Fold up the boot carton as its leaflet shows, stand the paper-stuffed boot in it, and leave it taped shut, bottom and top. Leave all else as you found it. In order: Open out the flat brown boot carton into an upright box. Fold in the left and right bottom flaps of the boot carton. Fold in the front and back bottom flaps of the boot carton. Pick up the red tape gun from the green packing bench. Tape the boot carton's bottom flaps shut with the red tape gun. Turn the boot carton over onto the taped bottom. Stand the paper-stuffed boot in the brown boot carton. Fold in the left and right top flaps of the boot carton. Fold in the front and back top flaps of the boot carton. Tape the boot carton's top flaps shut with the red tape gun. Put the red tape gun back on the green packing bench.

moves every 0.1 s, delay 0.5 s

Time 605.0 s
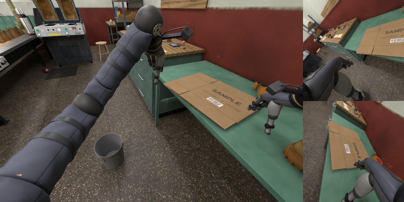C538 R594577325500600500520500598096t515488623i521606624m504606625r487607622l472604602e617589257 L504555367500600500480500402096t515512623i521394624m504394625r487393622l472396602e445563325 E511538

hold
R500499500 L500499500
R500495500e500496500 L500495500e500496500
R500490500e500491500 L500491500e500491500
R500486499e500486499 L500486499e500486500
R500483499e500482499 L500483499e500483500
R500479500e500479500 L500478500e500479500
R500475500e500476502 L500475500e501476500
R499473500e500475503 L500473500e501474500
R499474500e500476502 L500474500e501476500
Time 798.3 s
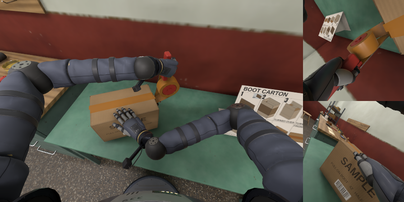C552 R468635312472590533441457569029t556604574i527643597m505653602r482644597l460623585e573590303 L512584373504520598413452513000t539432605i521457581m506470581r493474574l482473572e414555314 E500552

L512505504494499513500
Rm501489511 L512505504494499514500
Rr500497504 L511504503494500514500
Ri500495506 L509502502494500513500
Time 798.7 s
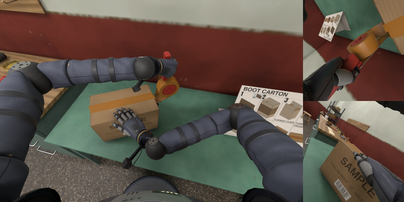C552 R468635312472590533441457569029t556604574i527643597m504653602r482644597l460623585e573590303 L512584373503521598413452513000t539432605i521457581m506470581r493474574l482473572e413555314 E500552

L499492499497500506500
Rr500496504 L487482496499500499500
Ri499495505m500489511r500495505 L480476495500501495500
Ri499494506r500496504 L479475495501501493500
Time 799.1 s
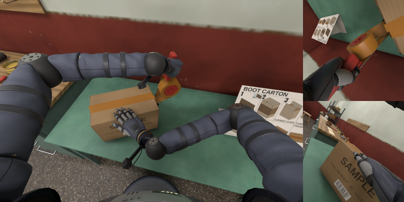C552 R468635312472590533441457569029t556604574i527643597m504653602r483645598l460623585e572590303 L517586374498525597420442514000t539432605i521457581m506470581r493474574l482473572e423550316 E500552

Ri500495505r500497503 L477477494502501492500e470495492
Ri500495505 L475479493502501491500e465497489
L472480493502501489500e464503487
L468482492502500488500e460508484
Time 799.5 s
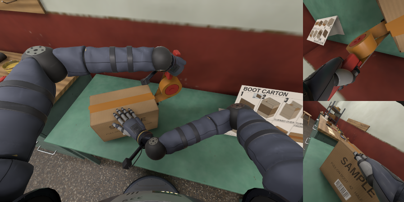C552 R468635312472590533441457568029t556604574i527644597m505653602r483645598l460623585e572590303 L518583374496527596423438514000t539432605i521457581m506470581r493474574l482473572e425547317 E500552

L462486490504500485500e454517476
L457494487505501482500e450527468
L453499487505501481500e449532460
Rr501497503 L453504487505501481500e455536455
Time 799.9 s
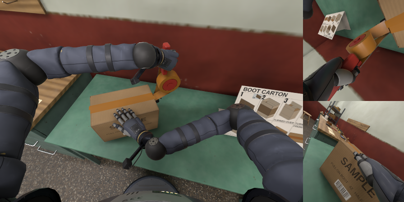C552 R468636312472590533441457568029t556604574i527643597m504653602r482645598l460623585e572590303 L509574372501523597414451512000t539432605i521457581m506470581r493474574l482473572e412547313 E500552

L455507488505500482500e461537451
L456510488505500483500e469536449
L461511489504501488500e475526453
Ri501495505 L466510491502501493500e481515461
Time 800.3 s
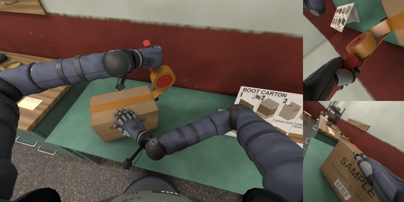C552 R468637312472590533441457568029t556604574i526643597m504653602r482645597l460623585e573591303 L495568368505515599404474509000t539432605i521457581m506470581r493474574l482473572e393557304 E500552

L470509493501500495500e485511466
Rr501497504 L472509493501500496500e488511467
Ri501495506m502489510 L472509493502500497500e490511466
L470508493502499497500e492511466
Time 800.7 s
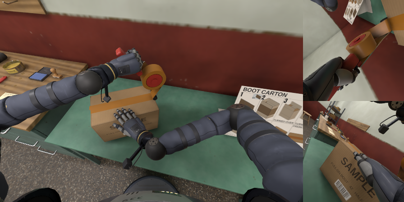C552 R468636312472590533441457569029t556604574i526643597m504653602r482645597l460623585e573591303 L476569363508505600400504508000t539432605i521457581m506470581r493474574l482473572e377574283 E500552

L467507492501499498500e491506465
Rr501497503 L464505491
Rm501488511 L462504491500500501500
L462504490
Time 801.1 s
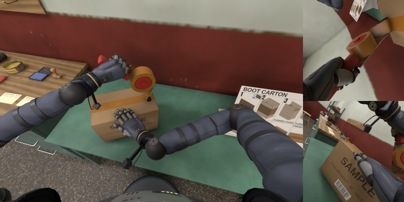C552 R468636312472590533442457569029t556604574i527643597m504653602r482645597l460623585e573591303 L463572359509501600402515509000t539432605i521457581m506470581r493474574l482473572e370581268 E500552

Ri501495505m501488512 L462504490500499501500
Rm501489511 L462504491
L461504491500499501500
L461504491
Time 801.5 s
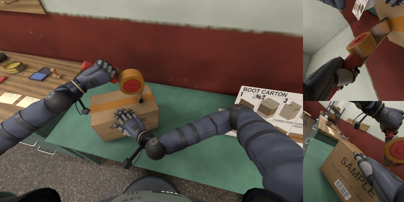C552 R468636312472590533442457569029t556604574i527644597m504653602r482645597l460623585e573591303 L450573355509499600402520509000t539432605i521457581m506470581r493474574l482473572e367584253 E500552

L461504491e502500473
Ri500495505 L461503491500499501500e503501475
Rm501489512 L461504491e502498478
L461504491e502496481
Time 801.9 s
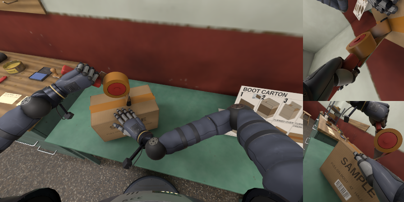C552 R468636312472590533442457569029t556604574i527643597m504653602r482645597l460623585e573591303 L434574351509498600403521509000t539432605i521457581m506470581r493474574l482473572e364584238 E500552

Rm501488512r501497504 L461504491499500501500e502497483
Ri500495506m501487512 L461504491e502498485
L461504491500499501500e502498487
Rm501489510r500498503 L461504491e502498489
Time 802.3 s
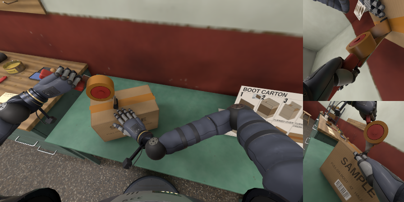C552 R468636312472590533442457569029t556604574i527643597m504653602r482645597l460623585e573591303 L418574346509498600403522509000t539432605i521457581m506470581r493474574l482473572e365584226 E500552

R501509499m501489511 L464505492500499500500e502500492
L467507493501499497500e504504495
Ri501495505 L469512493503499491500e509516498
Rr501497503 L469516493505499483500e515526501
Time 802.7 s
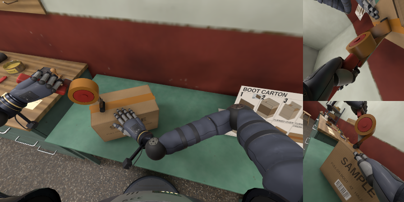C552 R468636312472590533442457569029t556604574i527643597m504654602r482645597l460623585e573591303 L402575342510498600403524510000t539432605i521457581m506470581r493474574l482473572e366584219 E500552

L470515493507500477500e518532505
Rr501498502 L473514493507500476500e519530507
Rm501489511r501497502 L483510496504499484500e512519505
L494503499e505506502
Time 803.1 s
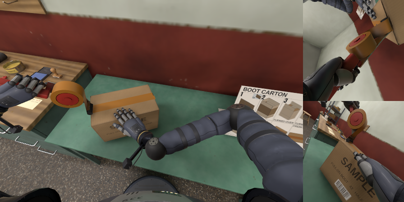C552 R468636312472590533442457569030t556604574i527644597m504654602r482645597l460623585e573591303 L388576338509496600404527510000t539432605i521457581m506470581r493474574l482473572e368585215 E500552

Rm501489510 Le501501500
Rr501496504 L500499500500500498500
hold
Rm501488511r500496504
